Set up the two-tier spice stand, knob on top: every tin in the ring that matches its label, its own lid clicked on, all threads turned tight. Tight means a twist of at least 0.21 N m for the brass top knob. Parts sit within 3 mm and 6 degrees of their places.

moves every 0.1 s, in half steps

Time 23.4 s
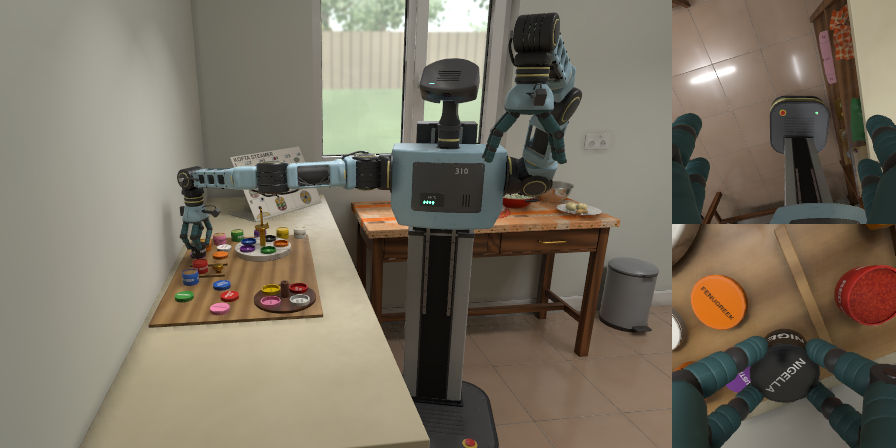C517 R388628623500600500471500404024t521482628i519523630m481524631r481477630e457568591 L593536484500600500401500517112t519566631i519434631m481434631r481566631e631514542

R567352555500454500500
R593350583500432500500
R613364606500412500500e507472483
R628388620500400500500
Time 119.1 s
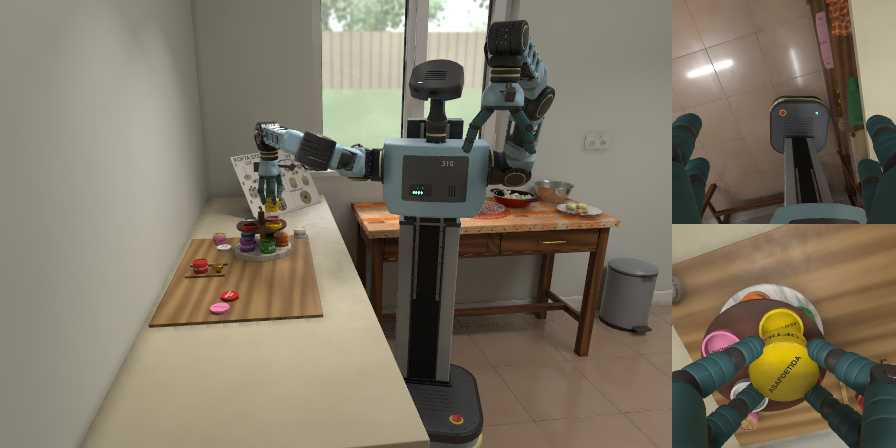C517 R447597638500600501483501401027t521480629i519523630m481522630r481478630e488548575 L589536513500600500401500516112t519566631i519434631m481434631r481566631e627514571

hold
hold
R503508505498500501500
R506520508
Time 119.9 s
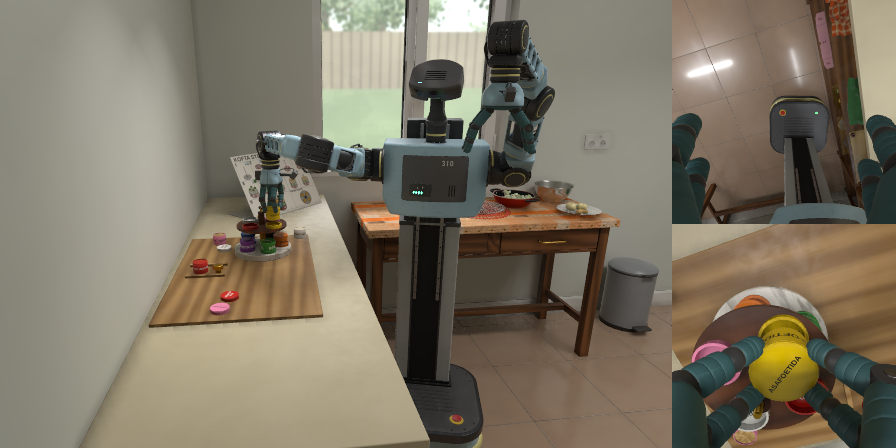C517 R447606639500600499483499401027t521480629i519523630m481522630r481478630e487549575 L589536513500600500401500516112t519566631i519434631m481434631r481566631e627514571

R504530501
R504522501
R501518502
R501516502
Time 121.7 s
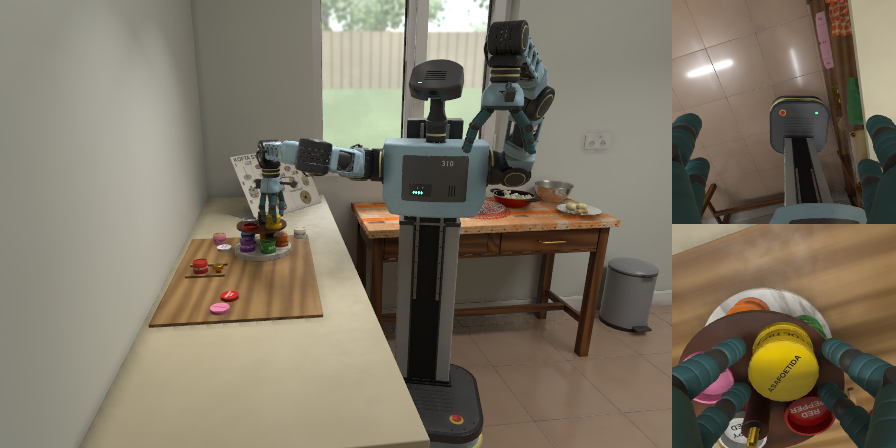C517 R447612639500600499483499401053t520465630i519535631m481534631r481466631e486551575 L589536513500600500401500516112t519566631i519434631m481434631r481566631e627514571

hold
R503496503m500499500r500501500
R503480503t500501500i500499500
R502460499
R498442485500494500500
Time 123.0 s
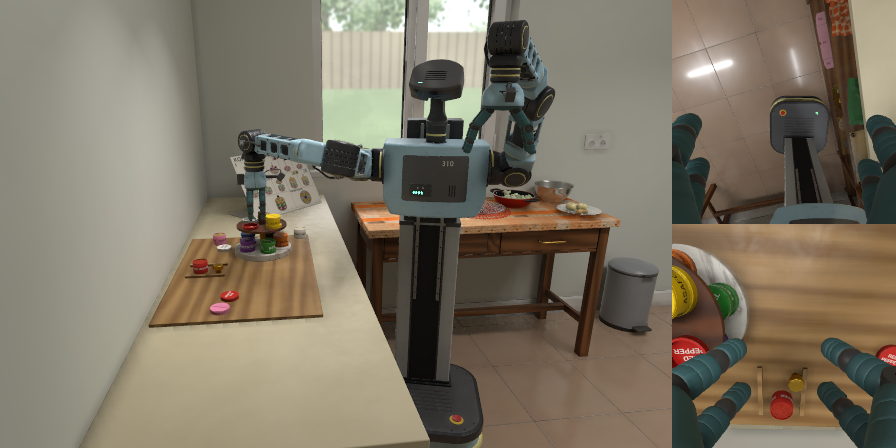C517 R439600604500600501519501402051t519466631i519534631m481534631r481466631e505552567 L589536513500600500401500516112t519566631i519434631m481434631r481566631e627514571

R466500330498450501500
R466500330498450501500
R466502330496450501500
R466514330496450501500
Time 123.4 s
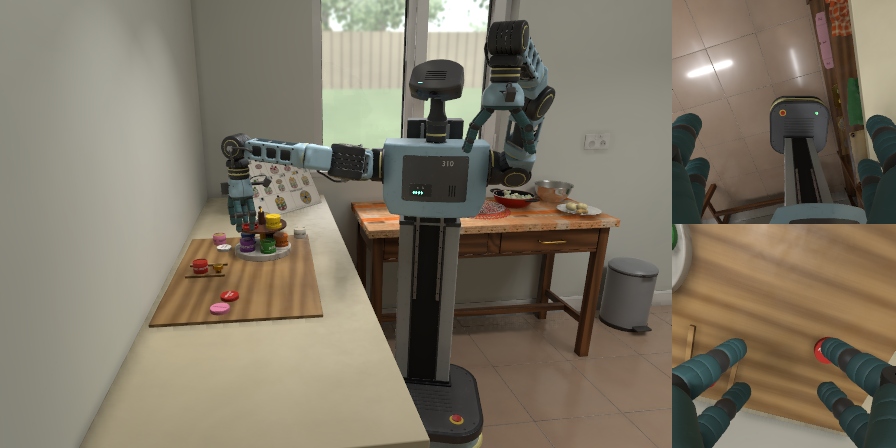C517 R433600576500600501545501411051t519466631i519534631m481534631r481466631e508553566 L590536513500600500401500516112t519566631i519434631m481434631r481566631e627514571

R466534330496450501500
R467566334498452501500
R468594343496454501500
R475614370496462501500
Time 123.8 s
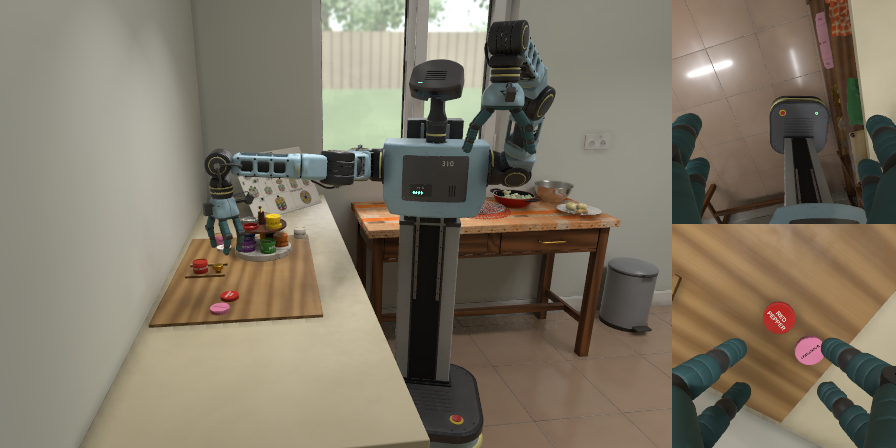C517 R426609549500600502568501426051t519466631i519534631m481534631r481466631e501558567 L590536513500600500401500516112t519566631i519434631m481434631r481566631e627514571

R482620403496470501500
R490602441
R496578472
R499546489
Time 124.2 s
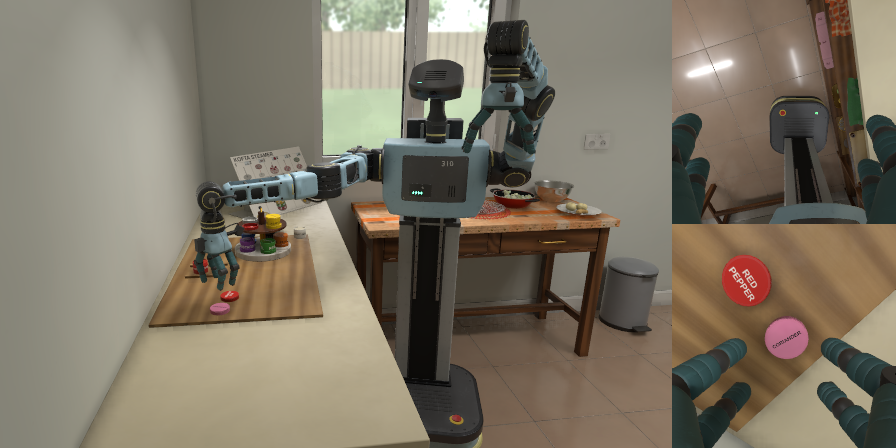C517 R424626537500600501576501436051t519466631i519534631m481534631r481466631e493567569 L589536513500600500401500516112t519566631i519434631m481434631r481566631e627514572

R501522498
hold
hold
hold
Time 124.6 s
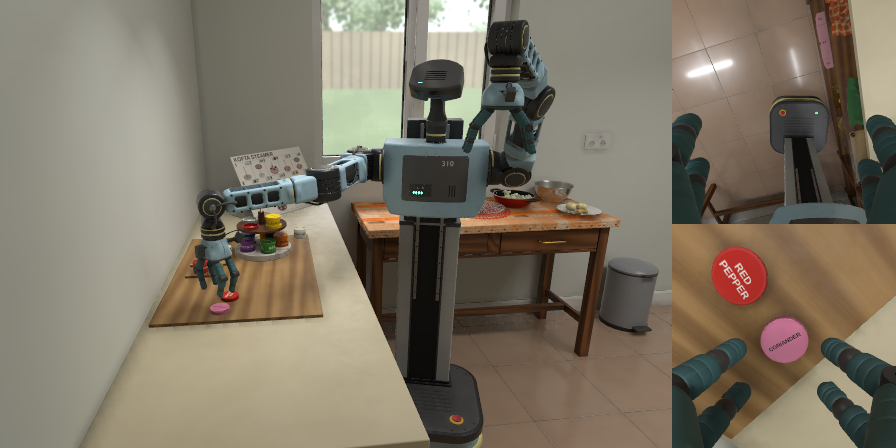C517 R424629536500600500577500436051t519466631i519534631m481534631r481466631e493568569 L589536513500600500401500516112t519566631i519434631m481434631r481566631e627514571

hold
R501512502
R501528502
R501550502
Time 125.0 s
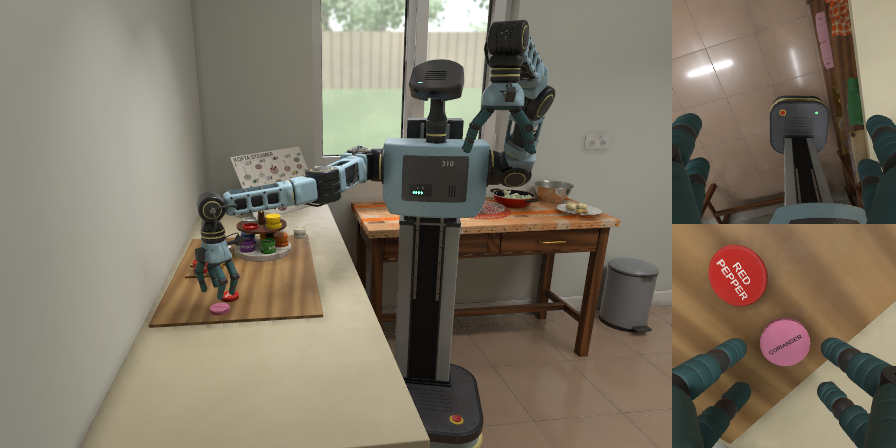C517 R424632536500600500577500436051t519466631i519534631m481534631r481466631e493569569 L590536513500600500401500516112t519566631i519434631m481434631r481566631e627514571

R501566502
R504566501
R504554501
R503532503
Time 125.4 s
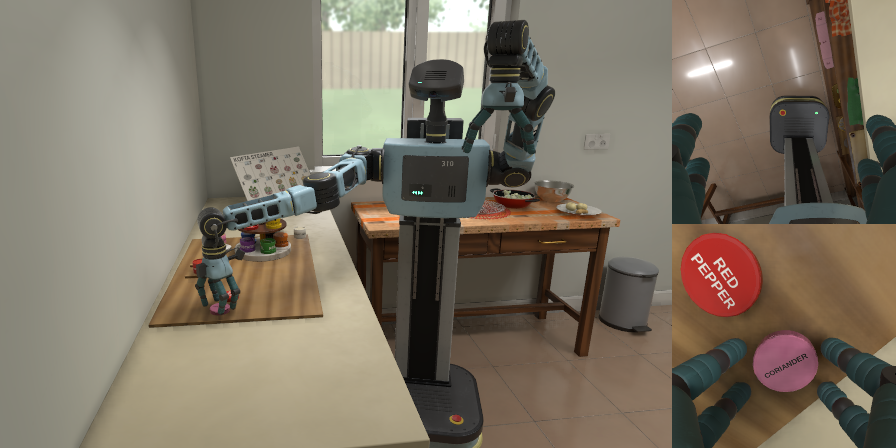C517 R423642536500600500577500436051t519466631i519534631m481534631r481466631e491574570 L589536513500600500401500516112t519566631i519434631m481434631r481566631e627514571

R503516503
R503504503498498499500
hold
hold
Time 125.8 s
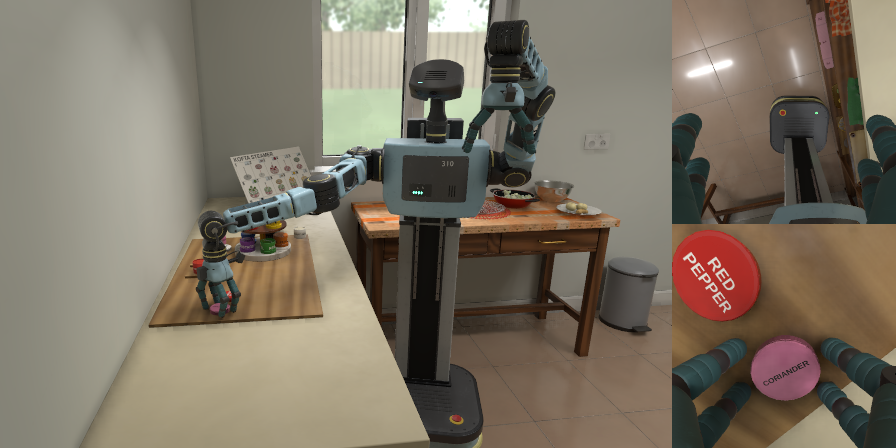C517 R424644536500600499577500436051t519466631i519534631m481534631r481466631e491575571 L590536513500600500401500516112t519566631i519434631m481434631r481566631e627514571

hold
R502498501t500512500i500488500m500488500r500512500
hold
Rt500512500i500488500m500488500r500512500
Ri500494500m500495500r500506500
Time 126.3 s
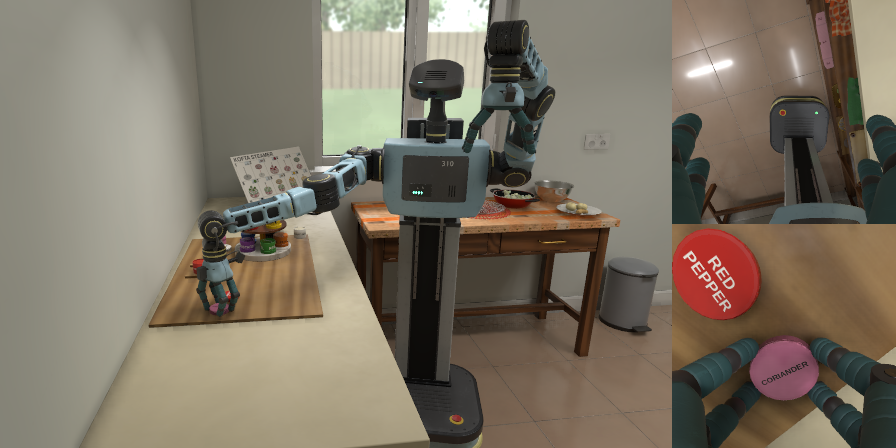C517 R424643536500600500577500436035t519475631i519526632m481526631r481475632e491575571 L589536513500600500401500516112t519566631i519434631m481434631r481566631e627514571

Rt500515494i500476491m500476491r500523491
Rt500530485i500456474m500456474r500543475
Rt499538476i500446456m500446457r500552458
Ri500447458r500551460
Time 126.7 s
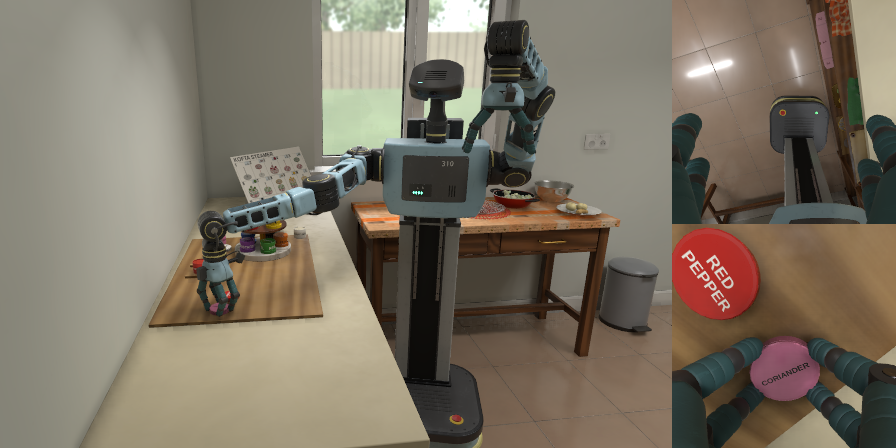C517 R424644536500600499577499436028t520479629i519523631m481524631r481478631e491575571 L589536513500600500401500516112t519566631i519434631m481434631r481566631e627514571

R503488503t498535480
R503468505t498534480i500449459m500448459r500550460
R499436516
R493402538
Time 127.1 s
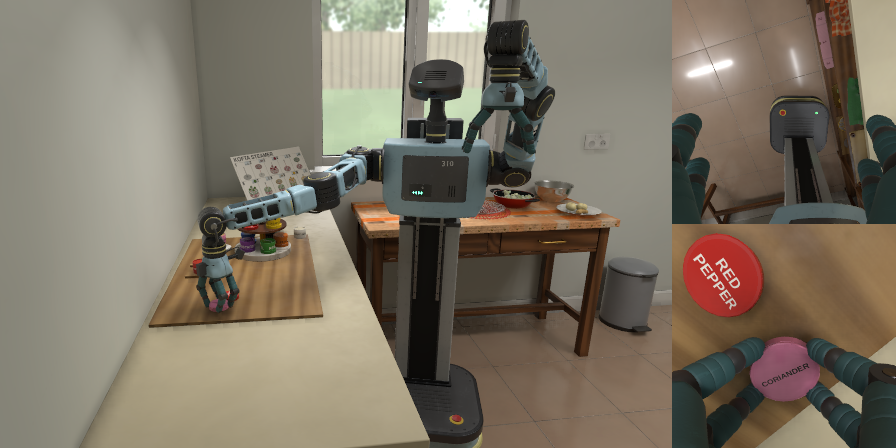C517 R423640537500600499577499436027t520480629i519523631m481524631r481478631e492573570 L589536513500600500401500516112t519566631i519434631m481434631r481566631e627514571

R485392573
R476402612
R470428641
R466458661
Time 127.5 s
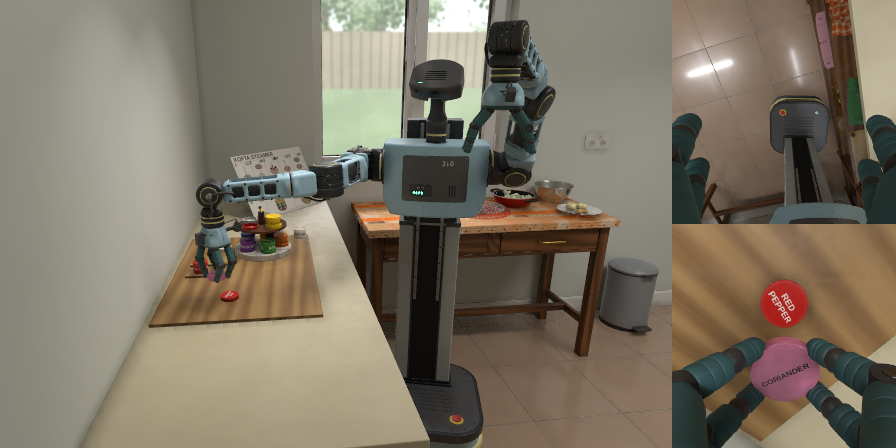C517 R420624551500600499577499436027t520480629i519523631m481524631r481478631e495565569 L590536513500600500401500516112t519566631i519434631m481434631r481566631e627514571

R463482670
R463494672
R462498674
R462498674
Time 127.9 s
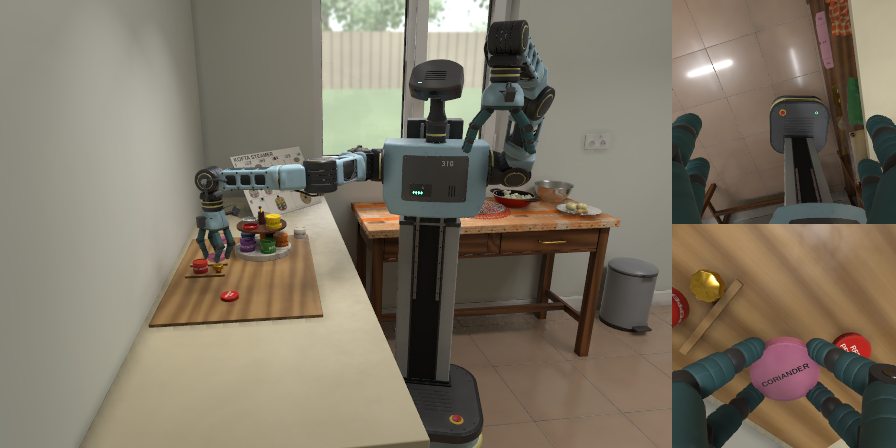C517 R413622578500600498577499436027t520480629i519523631m481524631r481478631e490563571 L589536513500600500401500516112t519566631i519434631m481434631r481566631e627514571

R462500676
R462500674
R462500674t498533481m501448458
R460498674
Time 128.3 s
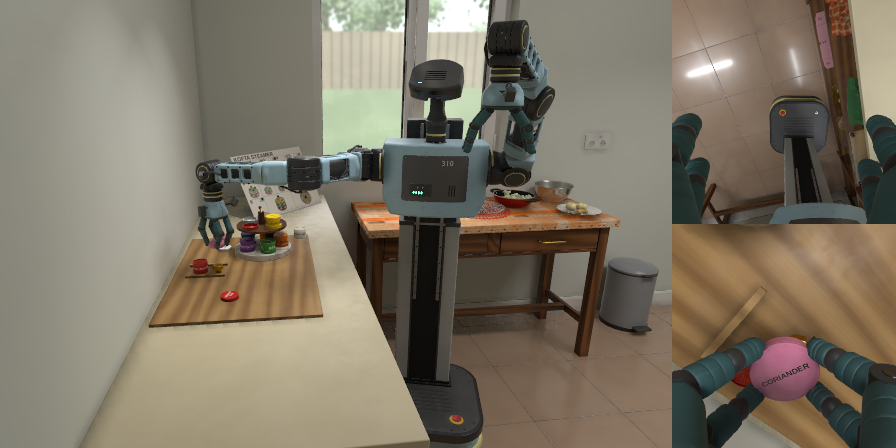C517 R407622606501600499577499436027t520480629i519523631m481524631r481478631e478563578 L589536513500600500401500516112t519566631i519434631m481434631r481566631e627514571

R460498674
R463498672
R463498672
R463498672
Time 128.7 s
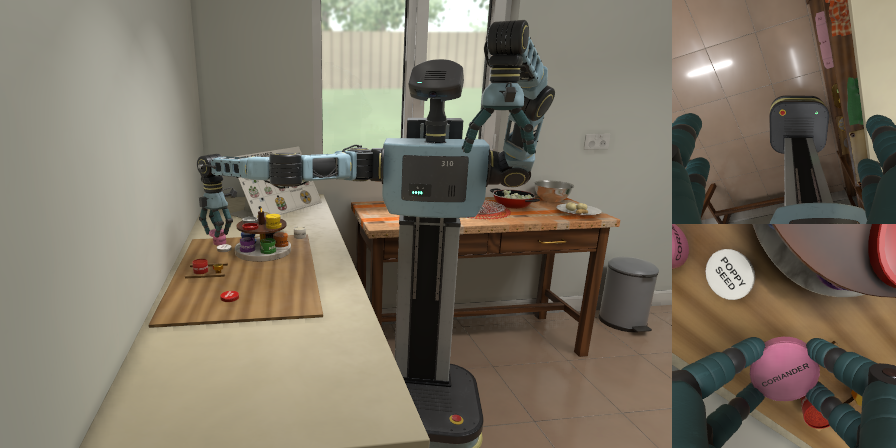C517 R400622634501600499577499436027t520480629i519523631m481524631r481478631e464563593 L589536513500600500401500516112t519566631i519434631m481434631r481566631e627514571

R464500669
R466500661
R471498637
R478498604
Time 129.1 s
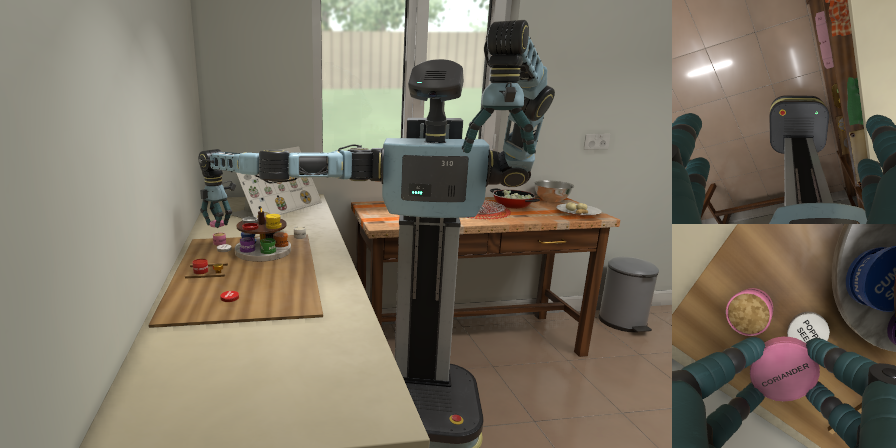C517 R394622660501600499577499436027t520480629i519523631m481524631r481478631e454564613 L589536513500600500401500516112t519566631i519434631m481434631r481566631e627514571

R487498565
R494498534
hold
R501498504501500502500
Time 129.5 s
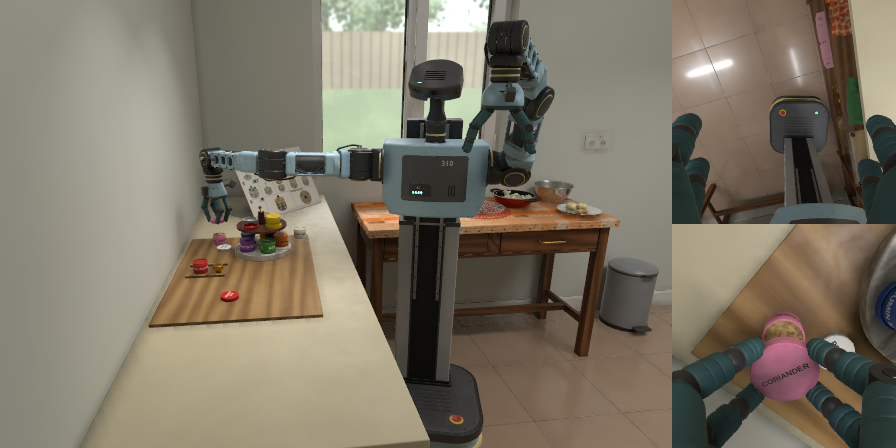C517 R393622668501600499577499436027t520480629i519523631m481524631r481478631e452564621 L590536513500600500401500516112t519566631i519434631m481434631r481566631e627514571

hold
Rt498533482i501449459m501448458r501550460
Ri501449459m501448458r501550460
R502500501i501449459m501448458r501550460
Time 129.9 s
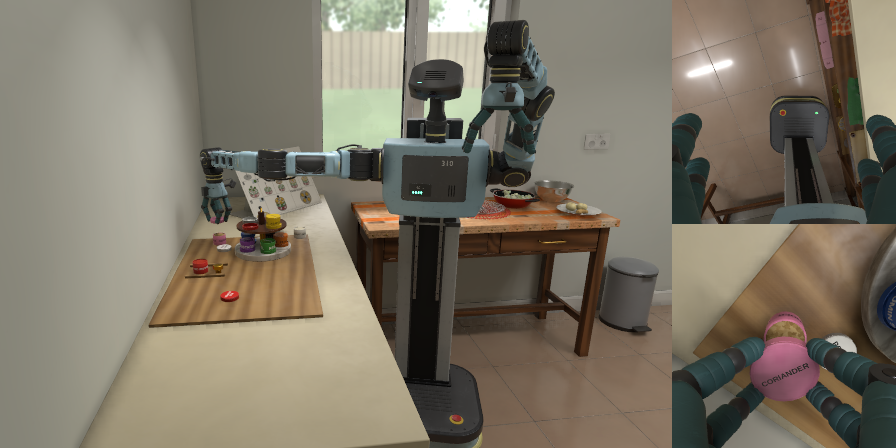C517 R393622668500600500577500436027t520480629i519523631m481524631r481478631e452564621 L589536513500600500401500516112t519566631i519434631m481434631r481566631e627514571

R501510502t497533482i501449459m501448457r501550459
R501522502i501449458m501448457r501550459
R503538503i501449458m501448457r501550459
R504550501i501449459m501448457r501550460
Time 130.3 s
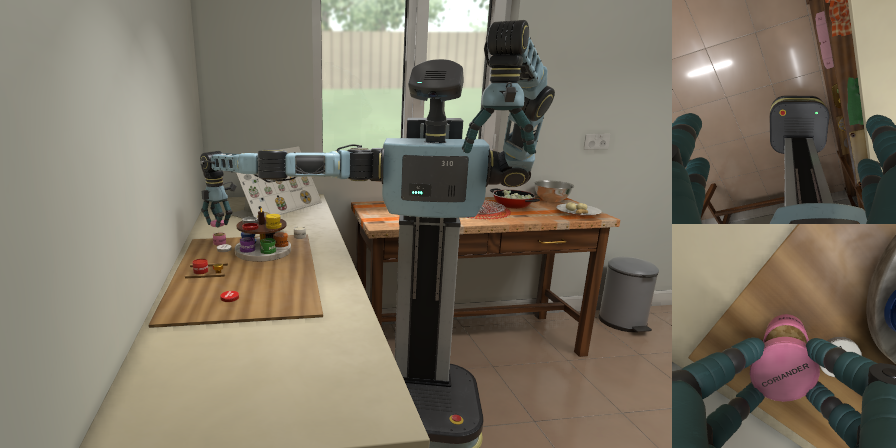C517 R393627668500600500577500436027t520479629i519523631m481524631r481478631e452565621 L589536513500600500401500516112t519566631i519434631m481434631r481566631e627514571

R504552501i501449459m501448457r501550459
R504544501i501449459m501448457r502550459
R502532501i502449459m501448457r502550459
R502522501i502449459m501448457r502550459
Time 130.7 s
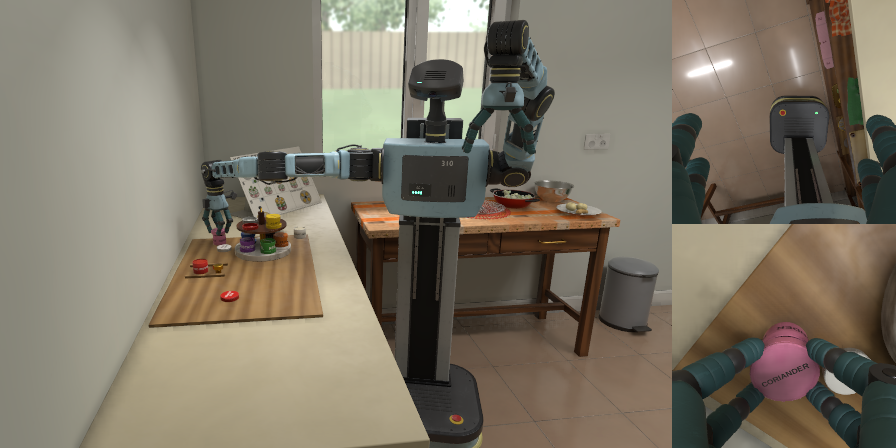C517 R393634668500600500577500436027t520479629i519523631m481524631r481478631e452566622 L589536513500600500401500516112t519566631i519434631m481434631r481566631e627514571

R502518501i502449459m502448457r502550459
R503516503i502449459m502448457r502550459
R501522502i502449459m502448457r502550459
R499530502i502449459m502448457r502550459
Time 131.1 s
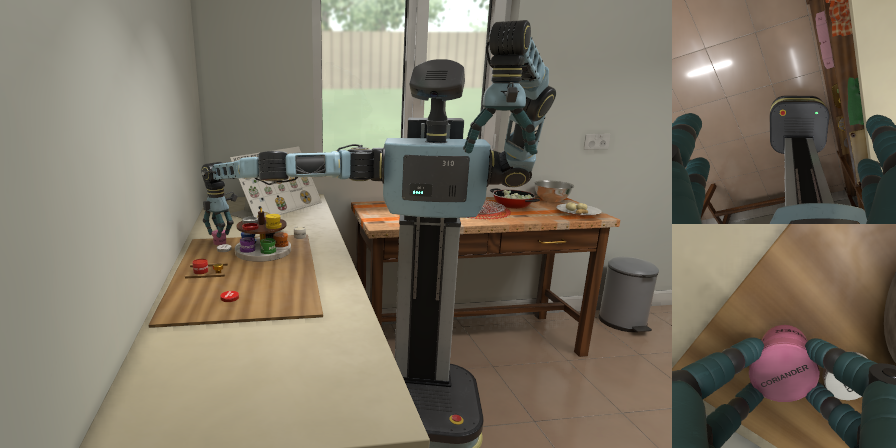C517 R393635668500600500577500436027t520479629i519522630m481523630r481477631e452567622 L590536513500600500401500516112t519566631i519434631m481434631r481566631e627514571

R495538503t498535479i500450460m500449459
R495542503
R495540503i500452462m500450461
R495526503
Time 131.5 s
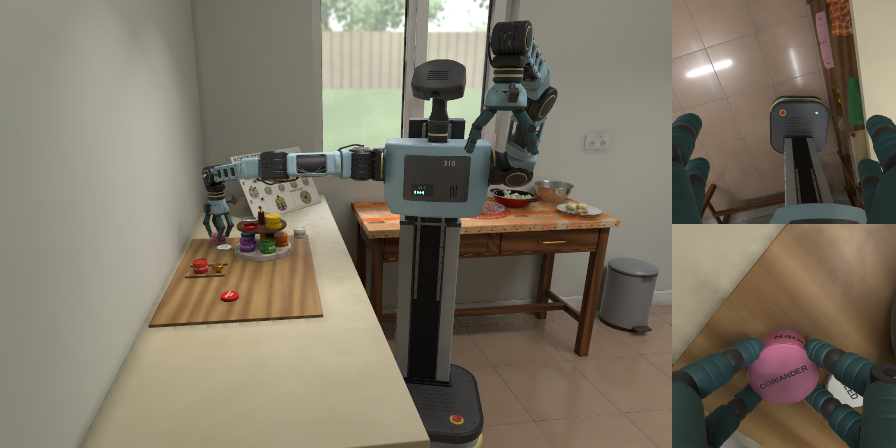C517 R393638668499600500577501436027t520478629i519521629m481523630r481477630e452567624 L591536513500600500401500516112t519566631i519434631m481434631r481566631e627514571

hold
hold
hold
R498510501
R500492500
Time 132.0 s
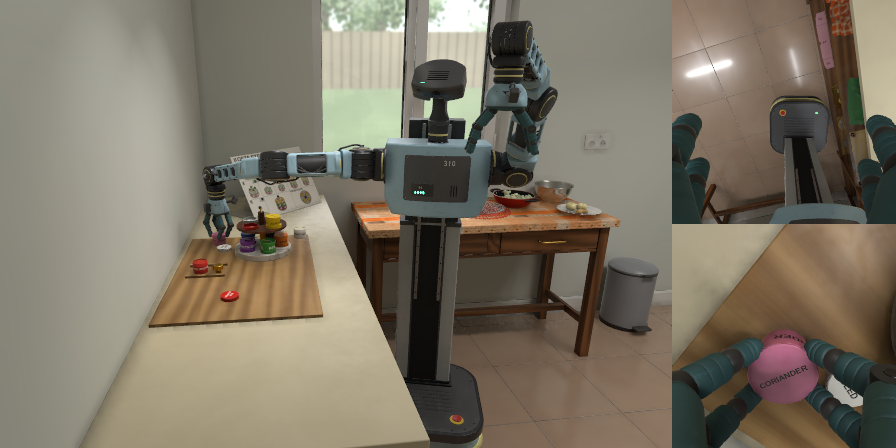C517 R393638668499600499577501436027t520478629i519521629m481523630r481477630e452567624 L591536513500600500401500516112t519566631i519434631m481434631r481566631e627514571

R500472500e503498482
R504444501
R521404498
R545370494500496500500
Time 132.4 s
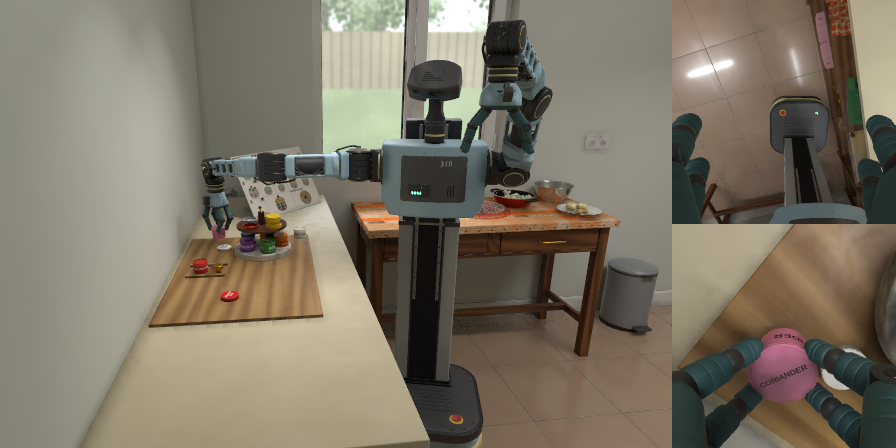C517 R394628668500600500577500436027t520479629i519521629m481523630r481477630e452566620 L589536513500600500401500516112t519566631i519434631m481434631r481566631e627514571

R585350485500490500500
R623346479500486500500
R654360472500482500500
R672382466498480499500e555460395
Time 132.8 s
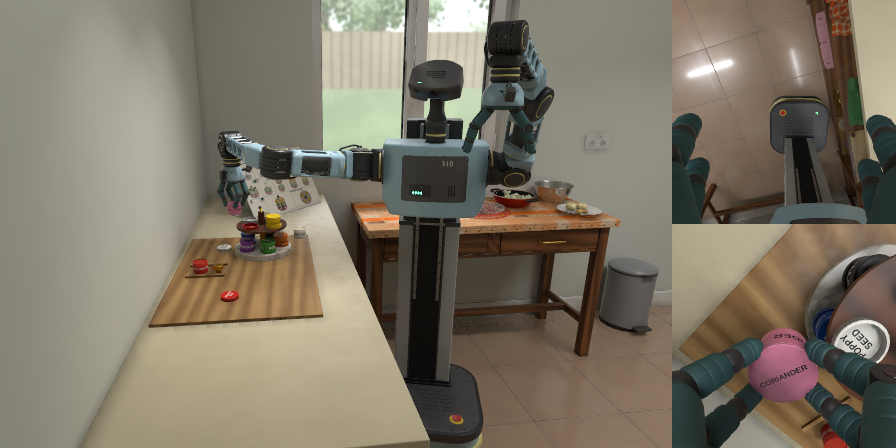C517 R413605665499600501582501443027t520479629i519521629m481523630r481477630e457560605 L589536513500600500401500516112t519566631i519434631m481434631r481566631e627514571

R678420466499478498500e561458403
R672456468497480497500e564454416
R640484476497484495500e554466436
R603496482499488496500
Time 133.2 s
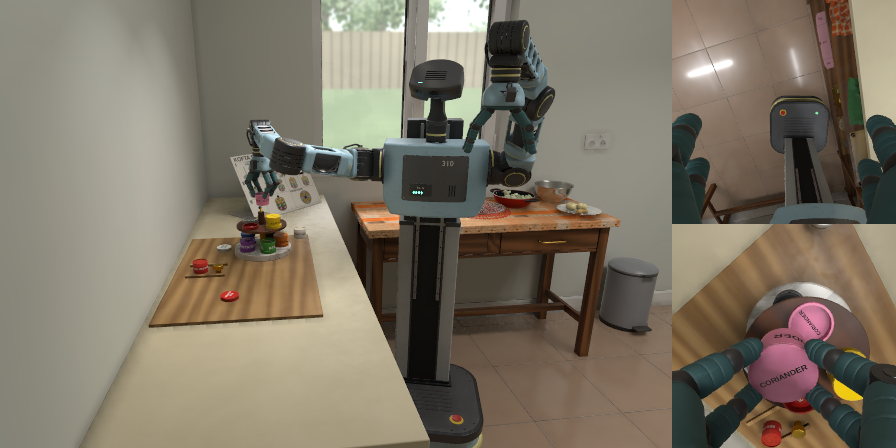C517 R438597660498600500587501451027t520479629i519521629m481523630r481477630e467554591 L590536513500600500401500516112t519566631i519434631m481434631r481566631e627514571

R561500491
R530500496
hold
hold
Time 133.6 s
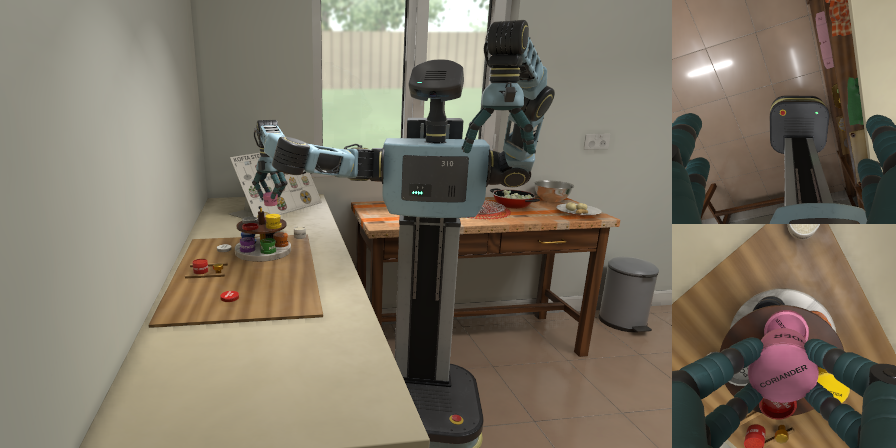C517 R443598659500600500588500453027t520479629i519521629m481523630r481477630e470553588 L589536513500600500401500516112t519566631i519434631m481434631r481566631e627514571

R504498501498500499500
hold
hold
R504508501
R504520501
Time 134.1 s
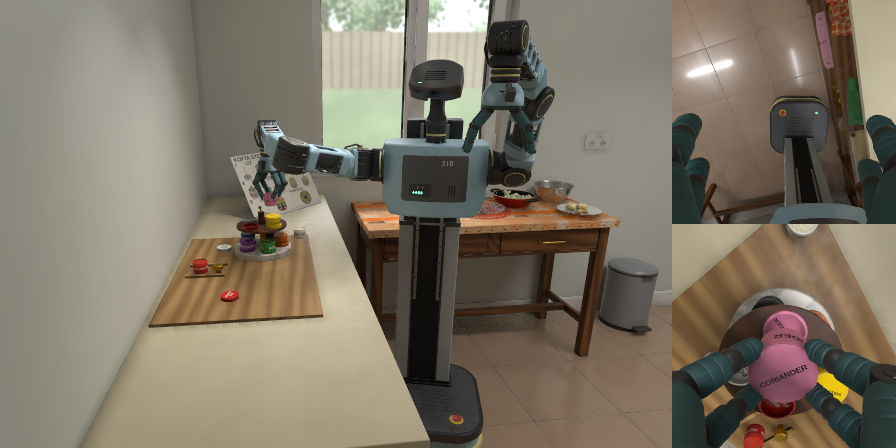C517 R444598658500600500588500453027t520479629i519521629m481523630r481477630e470552588 L589536513500600500401500516112t519566631i519434631m481434631r481566631e627514571

R506536502
R505546504
R506546502
R504538501
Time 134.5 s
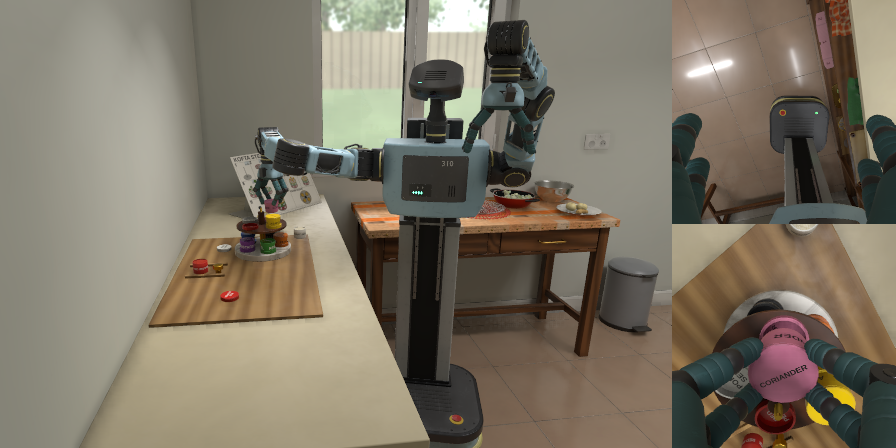C517 R444605659500600499588500453027t520479629i519521629m481523630r481477630e470554588 L589536513500600500401500516112t519566631i519434631m481434631r481566631e627514571

R504530501
R501522502
R501518502
R501516502
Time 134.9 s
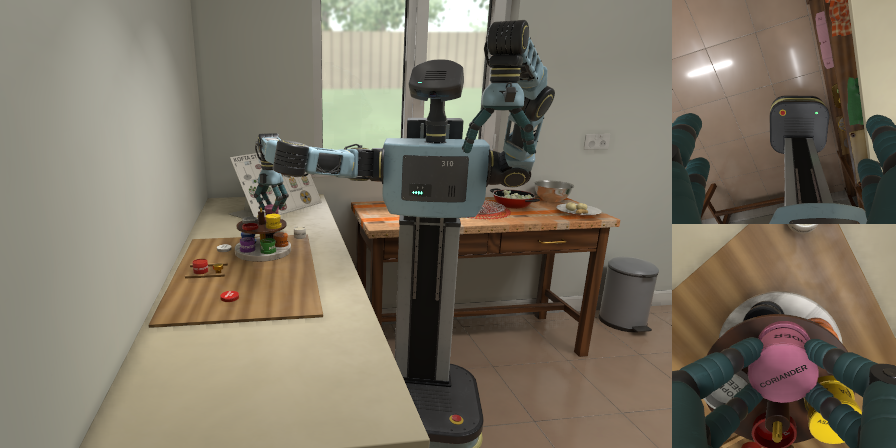C517 R444609659500600500588500453027t520479629i519521629m481523630r481477630e470554587 L589536513500600500401500516112t519566631i519434631m481434631r481566631e627514571

R502514501
R502512501
hold
hold
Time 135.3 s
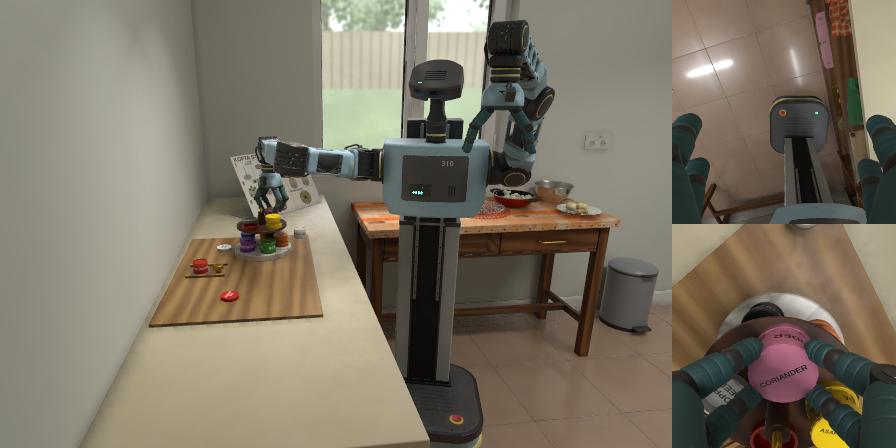C517 R444612659500600500588500453027t520479629i519521629m481523630r481477630e470555587 L589536513500600500401500516112t519566631i519434631m481434631r481566631e627514571

hold
hold
Rt499519493i500470486m500469486r500532486
Rt500501500i500501500m500501500r500501500
Rt500498500i500502500m500502500r500498500
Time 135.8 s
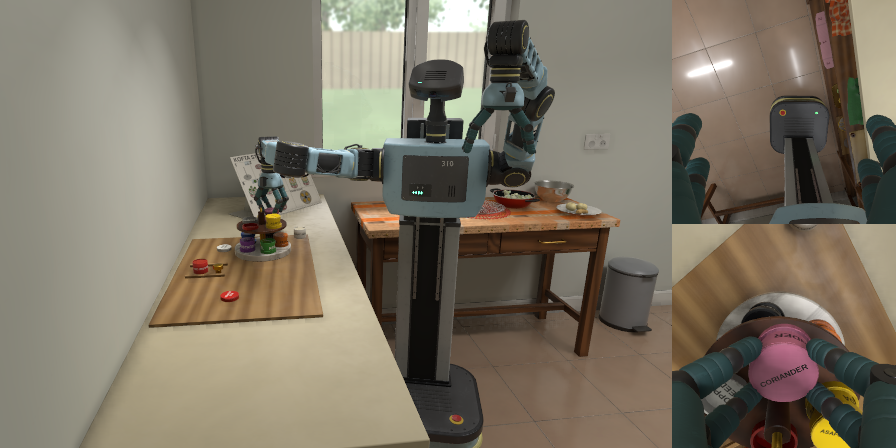C517 R444612658500600500588500453031t521477629i519524630m481525630r481475631e470555587 L589536513500600500401500516112t519566631i519434631m481434631r481566631e627514571

Rt500496500i500503500m500504500r500496500
Rt499492500i500507500m500507500r500492500
Rt499490501i500509500m500508500r500492500
Rt498492501r500493500
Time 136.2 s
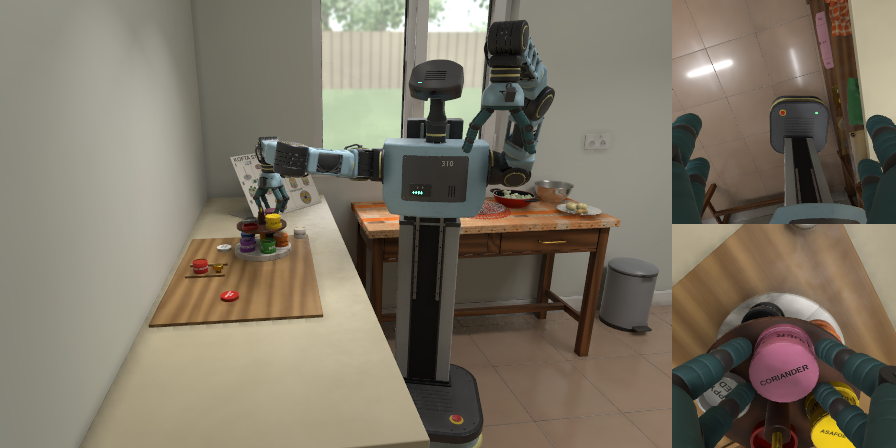C517 R444612658500600500588500453046t520468630i519531630m481532630r481468631e470555587 L589536513500600500401500516112t519566631i519434631m481434631r481566631e627514571

Rt499496502i500504501m500503501r500497501
R501488502500498500500t499499501
R498466501500494500500
R479446500500478500500
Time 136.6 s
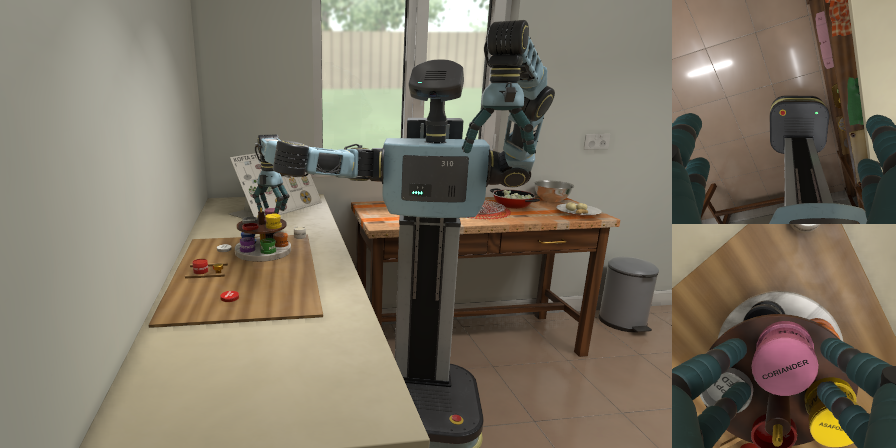C517 R443609658500600500589500455051t519466631i519534631m481534631r481466632e470554587 L589536513500600500401500516112t519566631i519434631m481434631r481566631e627514571

R451436496500454500500
R419444493500426500500
R388464491500398500500e478484531
R366486488499380502500
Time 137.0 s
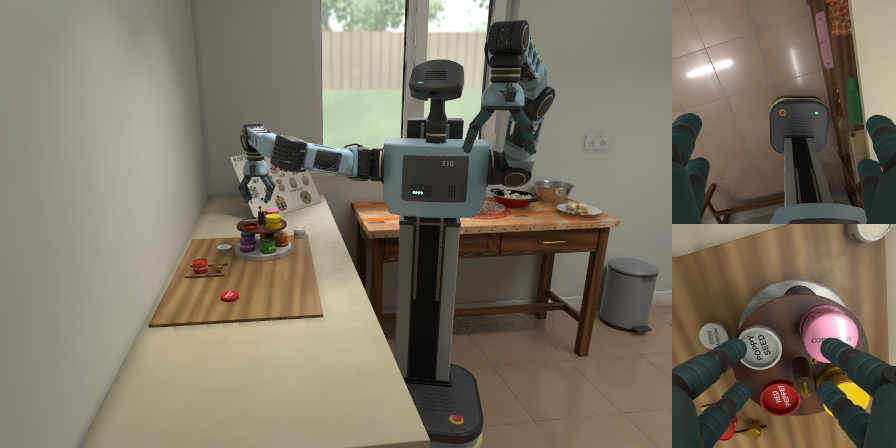C517 R430601657501600500600499496051t519466631i519534631m481533631r481466632e468551591 L590536513500600500401500516112t519566631i519434631m481434631r481566631e627514571

R356506488499370502500
R353534484499366502500
R353570483499366504500
R383604481497378503500
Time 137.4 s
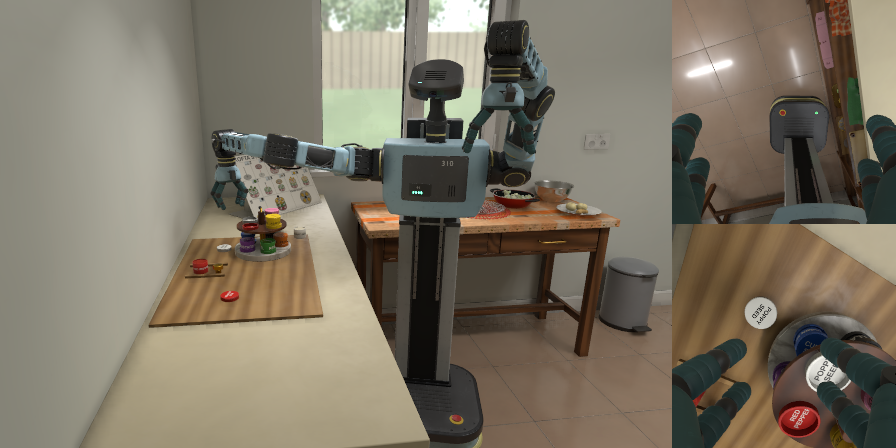C517 R406607655502600501576498565051t519466631i519534631m481533631r481466632e461551601 L589536513500600500401500516112t519566631i519434631m481434631r481566631e627514571

R433624479496398505500
R476622481498426506500
R499602487498456506500
R508570494
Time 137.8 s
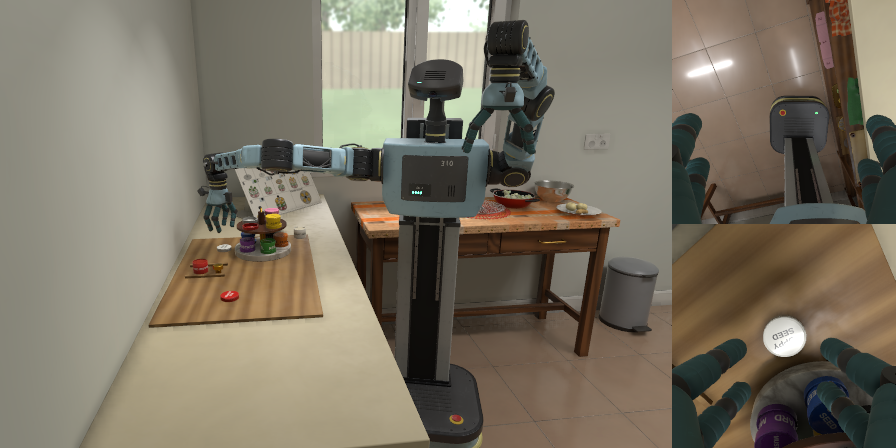C517 R400626652501600500545500589051t519466631i519533631m481533631r481466632e458555605 L589536513500600500401500516112t519566631i519434631m481434631r481566631e627514571

R506538500
hold
hold
hold
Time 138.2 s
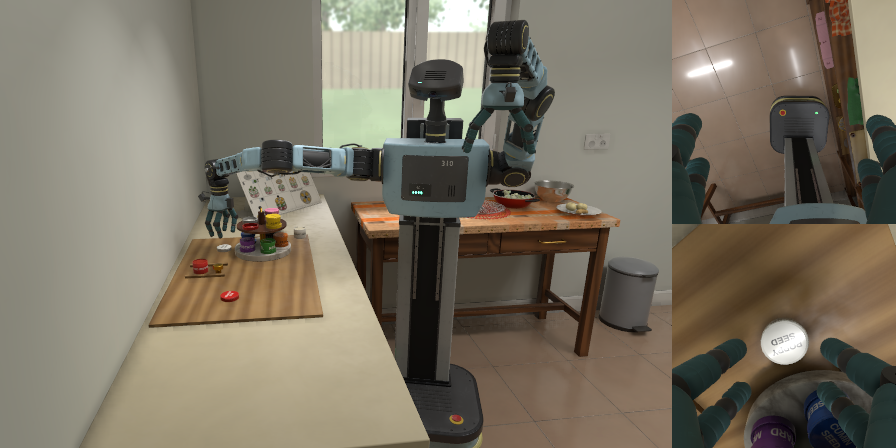C517 R400629652500600499543501590051t519466631i519533631m481533631r481466632e458556605 L589536513500600500401500516112t519566631i519434631m481434631r481566631e627514571

hold
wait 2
R502512501
R501528502
R501552502
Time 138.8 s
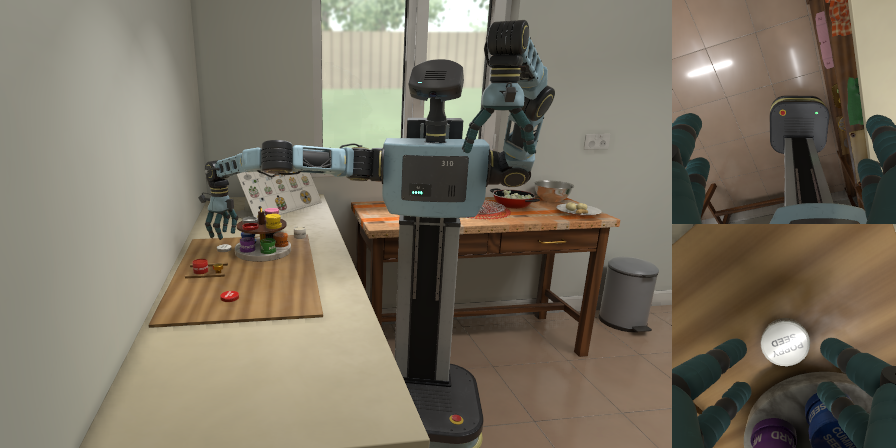C517 R401631652500600499544501590051t519466631i519533631m481533631r481466632e458557605 L590536513500600500401500516112t519566631i519434631m481434631r481566631e627514571

R501566502
R502564501e494530507
R504552501e494526507
R504532501502500501500
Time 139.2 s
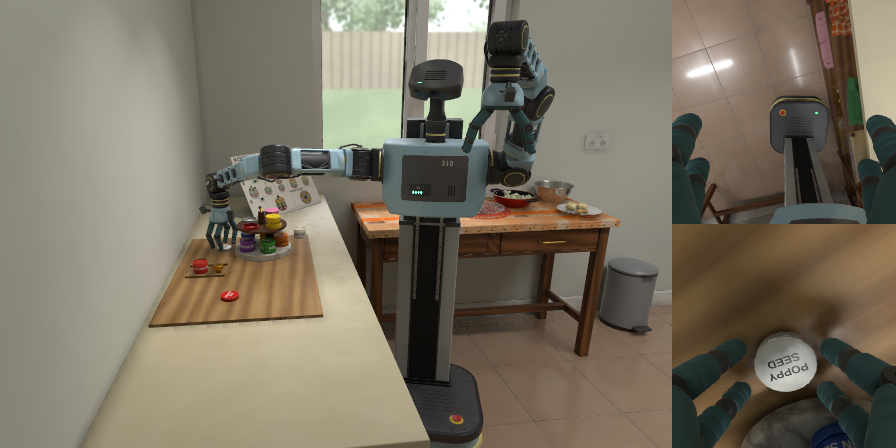C517 R400641652500600499544500590051t519466631i519533631m481533631r481466632e457561607 L589536513500600500401500516112t519566631i519434631m481434631r481566631e627514571

R504516501
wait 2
Rr500500499
hold
Rt500512500i500488500m500488500r500512500
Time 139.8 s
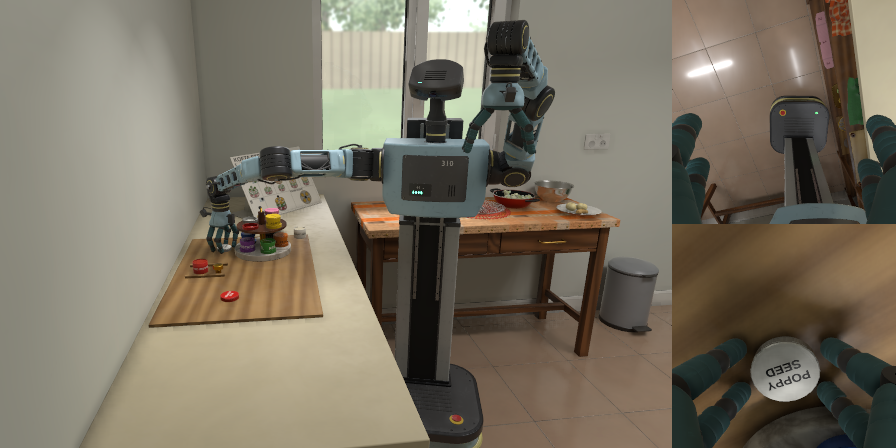C517 R401644652500600500544500590051t519466631i519533631m481533631r481466631e456562607 L589536513500600500401500516112t519566631i519434631m481434631r481566631e627514571

Rr500512500
Rt500512500i500488500m500488500r500512500
Ri500495500m500494500r500506500
Rt500515494i500476491m500475490r500524491
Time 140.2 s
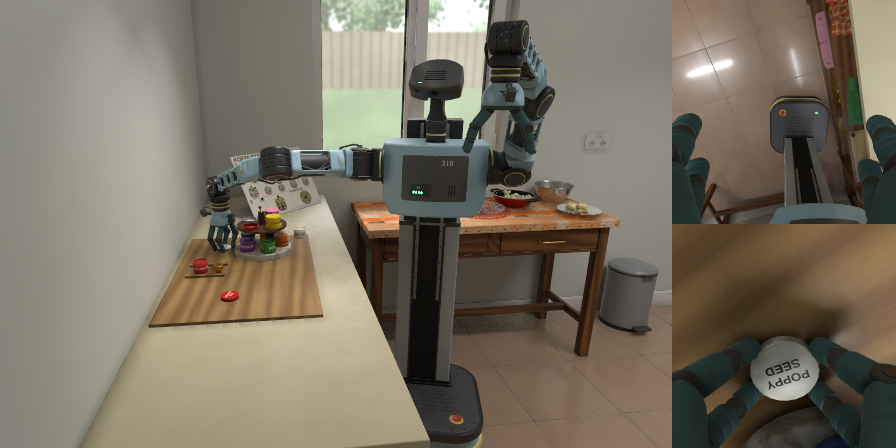C517 R401643652500600500543500590034t519476632i519526632m481526632r481475632e456562607 L590536513500600500401500516112t519566631i519434631m481434631r481566631e627514571

Rt500529485i500456474m500455474r500543475
Rt500538476i500446456m500446456r500553457
Rt499536478i500447458m500447458r500552459
R501488502t499535479r500551459
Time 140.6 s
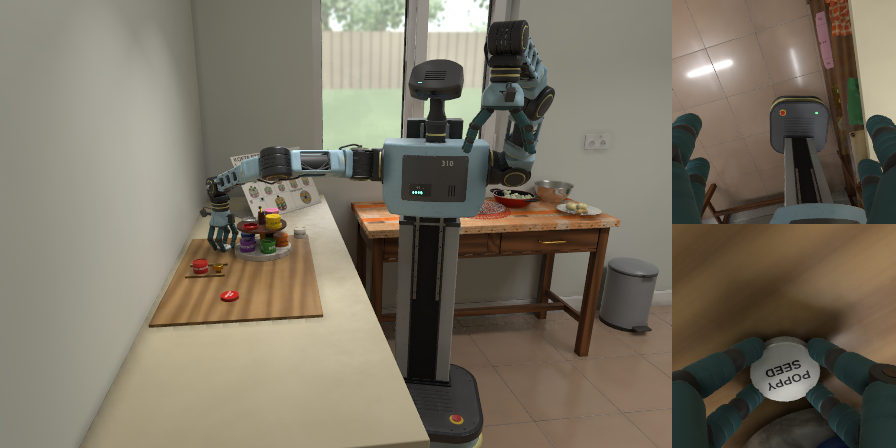C517 R401644652500600500544500590028t520479629i519524631m481524631r481478631e456562607 L589536513500600500401500516112t519566631i519434631m481434631r481566631e627514571

R501466502t498534480i500448458
R508432515500504500500
R519396535500512500500
R541376566500522500500
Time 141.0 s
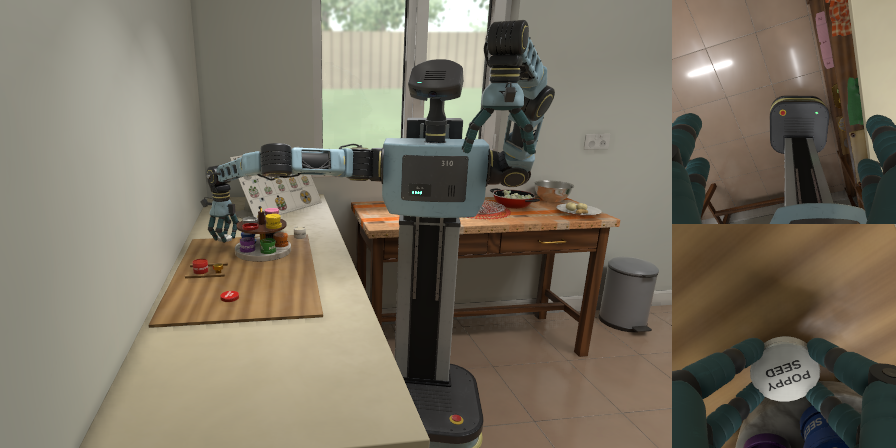C517 R402632655500600501547500588028t520479629i519524631m481524631r481478631e457559606 L589536513500600500401500516112t519566631i519434631m481434631r481566631e627514571

R567376599498536499500
R595402619498546499500
R618438626498552499500
R637470617500554500500
